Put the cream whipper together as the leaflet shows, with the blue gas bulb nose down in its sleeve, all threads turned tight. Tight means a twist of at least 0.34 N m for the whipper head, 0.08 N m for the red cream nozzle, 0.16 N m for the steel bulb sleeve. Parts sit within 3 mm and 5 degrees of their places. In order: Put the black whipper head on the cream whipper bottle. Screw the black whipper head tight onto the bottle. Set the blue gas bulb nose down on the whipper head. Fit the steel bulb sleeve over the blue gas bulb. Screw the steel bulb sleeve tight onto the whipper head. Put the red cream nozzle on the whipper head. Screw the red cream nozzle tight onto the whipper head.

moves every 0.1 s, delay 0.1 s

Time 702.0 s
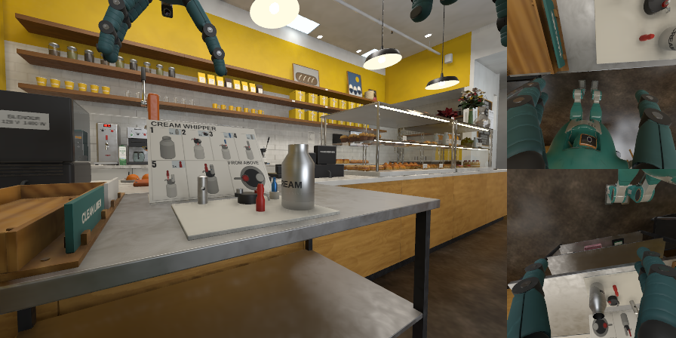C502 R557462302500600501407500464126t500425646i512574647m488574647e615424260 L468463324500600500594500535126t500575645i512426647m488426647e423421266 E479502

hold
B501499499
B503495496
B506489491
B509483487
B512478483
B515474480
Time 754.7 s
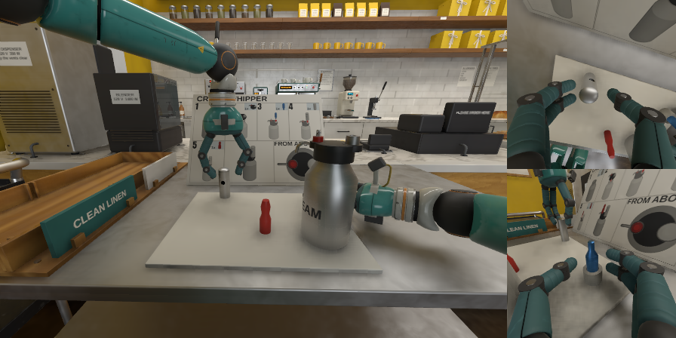C517 R538546356422510561562500579042t500470645i512529647m488529647e572516250 L484538366500600500598500521046t500532646i512469647m488469646e430466317 E525517

hold
hold
R500500500500500499500t500504500i500495500m500495500 L499500500500499500500t500495500i500505500m500505500
R499501501501500499500
Rt500504500m500495500 Lt500495500i500505500
R499500500t500504500i500495500m500495500 Lt500495500i500505500m500505500
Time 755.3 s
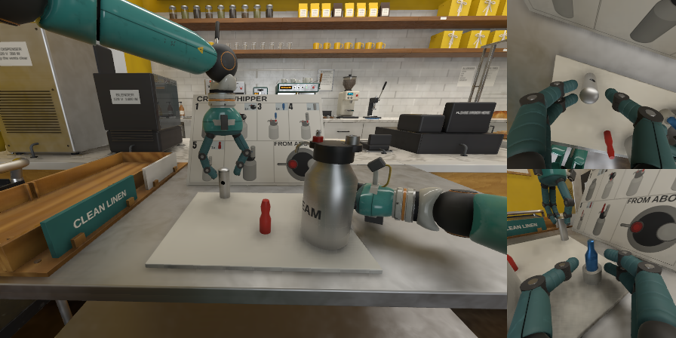C517 R538547356422510562562499579035t500473645i512525646m488525647e571516250 L484538366500600500598500522038t500528646i512473646m488473646e430466317 E525517

Rt500504500i500495500m500495500 Lt500495500i500505500m500505500
Rt500504500i500495500m500495500 Lt500495500i500505500
Rt500504500i500495500m500494500 Lt500495500i500505500m500505500
Rt500504500i500495500m500500499 Lt500495500i500505500m500505500
Rt500504500i500495500m500500499 Lt500495500i500505500
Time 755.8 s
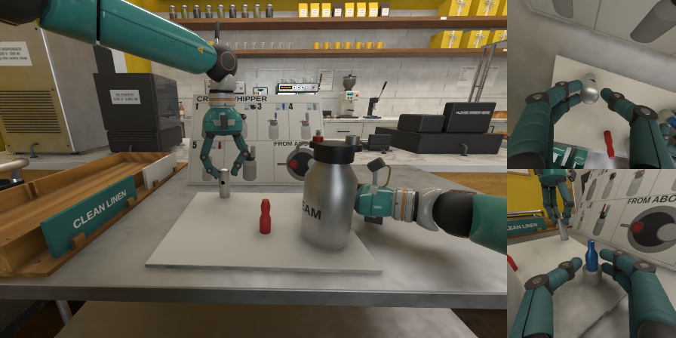C517 R538546356422510562562499579024t500479645i512519646m488521647e571516250 L484539366500600500598500522025t500521646i512480646m488479646e430466317 E525517

Rt500504500i500495500 Lt500495500i500505500m500505500
Rt500504500i500495500 Lt500497500i500505500m500505500
Rt500504500i500495500 Li500501500m500501500
R500499500t500501500i500499500 L500497500t500495498i500503499m500502499
R500498500499500501500t500503499i500497499m500496499 L500493500t500491497i500505498m500504498
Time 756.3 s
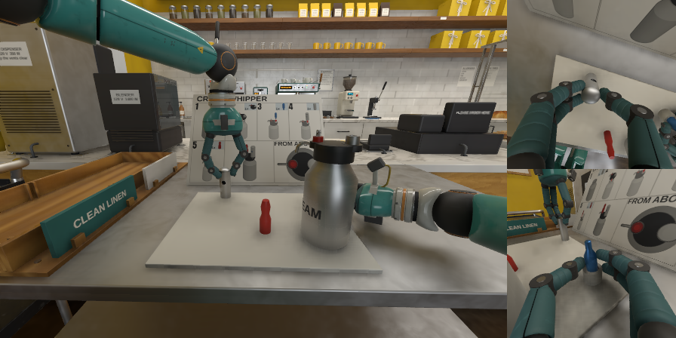C517 R538546356422510562562499579018t500483646i512514647m488522647e571516250 L484538366500600500598500522019t500519646i512483647m488482647e430466317 E525517

R501496500t500506497i500495497m500493498 L501484499500496500500t500490496i500507497m500506497
R500493500t500508497i500493497m500493498 L501476498500490500500
R500490500t500508497i500493497m500493498 L502469497500479500500i500508498m500507498
R500487500i500492497m500495499 L504466495499468500500i500507498
R500483500 L508465491499461500500m500508498e502478496
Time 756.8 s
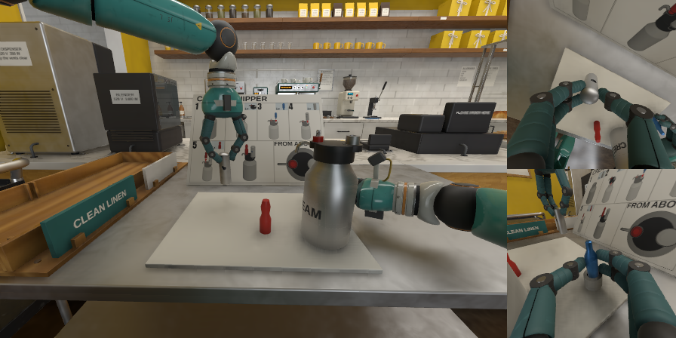C517 R538543356422510561562500579014t500485645i512514646m488517645e573517249 L485527365500600500590500543016t500516645i512484647m488482646e429461316 E525517

R500480499501500499500e516500493 L510465488500457500500
R499477499507500495500e517500492 L512465485500454500500
R500474499513500491500 L514468482500454500500
R500474497522499485500 L516470480500454500500
R500472496529499480500 L518470479500454500500
